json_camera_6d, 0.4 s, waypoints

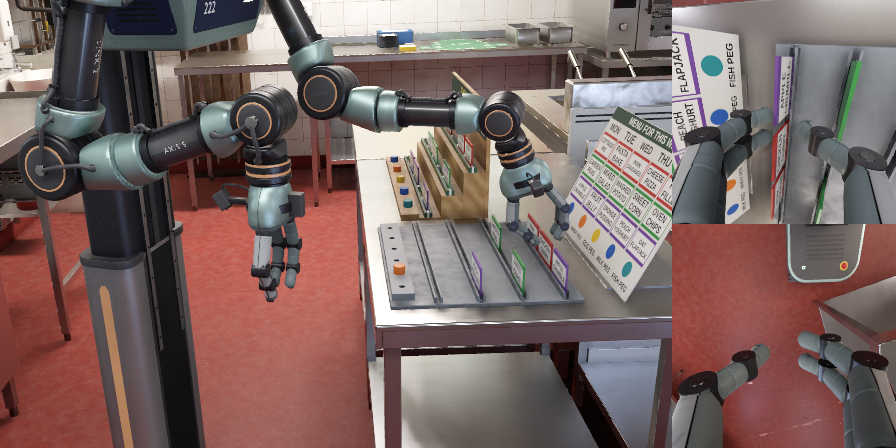R -82 81 1016, 4 94 35, 29 -35 89, 26, tips 0 -22 146, 12 21 147, -12 21 147. L 375 17 1327, 40 86 33, -92 38 13, 22, tips 0 20 145, 12 -19 147, -12 -19 147. Base. Camera 594, -4 -94 -35
{"right": {"position": [-0.082, 0.081, 1.016], "rotation": [-0.957, -0.068, 0.282, 0.288, -0.346, 0.893], "gripper": 0.026, "thumb": [0.000, -0.022, 0.146], "index": [0.012, 0.021, 0.147], "middle": [-0.012, 0.021, 0.147]}, "left": {"position": [0.375, 0.017, 1.327], "rotation": [0.014, 0.352, -0.936, -0.917, 0.378, 0.129], "gripper": 0.022, "thumb": [0.000, 0.020, 0.145], "index": [0.012, -0.019, 0.147], "middle": [-0.012, -0.019, 0.147]}, "base": [0.000, 0.000, 0.000]}

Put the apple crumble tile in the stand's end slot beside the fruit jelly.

{"right": {"position": [-0.082, 0.081, 1.017], "rotation": [-0.957, -0.067, 0.283, 0.288, -0.347, 0.893], "gripper": 0.026, "thumb": [0.000, -0.023, 0.146], "index": [0.012, 0.021, 0.146], "middle": [-0.012, 0.021, 0.146]}, "left": {"position": [0.398, 0.037, 1.310], "rotation": [0.008, 0.351, -0.936, -0.913, 0.385, 0.136], "gripper": 0.022, "thumb": [0.000, 0.020, 0.145], "index": [0.012, -0.019, 0.147], "middle": [-0.012, -0.020, 0.147]}, "base": [0.000, 0.000, 0.000]}
